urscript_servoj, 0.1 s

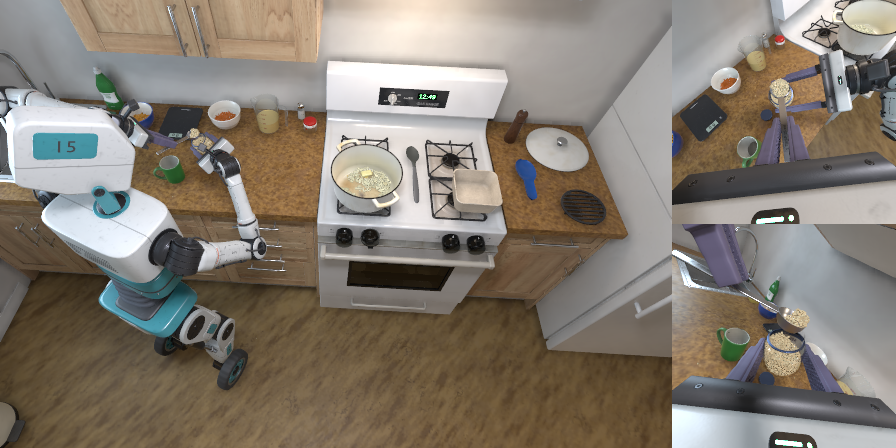R joints 39 12 -22 120 -123 76 -29, 493 47 1150, 43 85 -32, 88 -32 34, 65. L joints 152 40 -104 128 -72 68 68, 390 75 1228, 59 -22 -78, -34 -94 0, 13. Torso joints 391. Base. Camera -267 -852 2216, 51 22 -83, 43 -90 2
servoj([0.6833, 0.2036, -0.3813, 2.0904, -2.1387, 1.3284, -0.5094]) # right
rq_move(125) # right
servoj([2.6520, 0.6917, -1.8123, 2.2268, -1.2596, 1.1908, 1.1895]) # left
rq_move(230) # left
set_torso([0.391])
set_base([0.000, 0.000, 0.0000])

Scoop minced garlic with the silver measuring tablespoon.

servoj([0.6834, 0.2037, -0.3811, 2.0915, -2.1386, 1.3283, -0.5086]) # right
rq_move(145) # right
servoj([2.6529, 0.6922, -1.8119, 2.2281, -1.2602, 1.1906, 1.1908]) # left
rq_move(255) # left
